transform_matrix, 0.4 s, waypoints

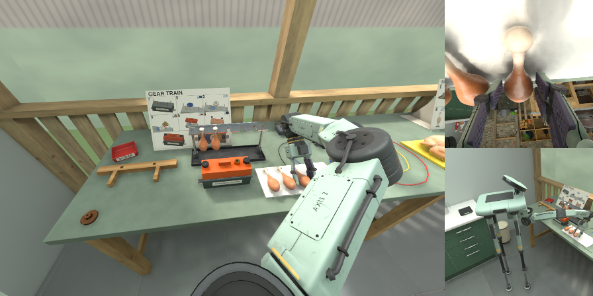R 697 -175 837, -64 -37 -68, 43 -90 8, 52. Base. Head 18 40. Camera 237 26 1319, 73 23 -64, 30 -95 0
matrix: 0.639 0.426 -0.641 0.697 0.234 -0.901 -0.365 -0.175 -0.733 0.083 -0.675 0.837; gripper: 0.052
base: 0.000 0.000 0.000
head: 0.307 0.698

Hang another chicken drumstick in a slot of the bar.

matrix: 0.638 0.425 -0.642 0.697 0.234 -0.901 -0.365 -0.175 -0.734 0.082 -0.675 0.837; gripper: 0.029
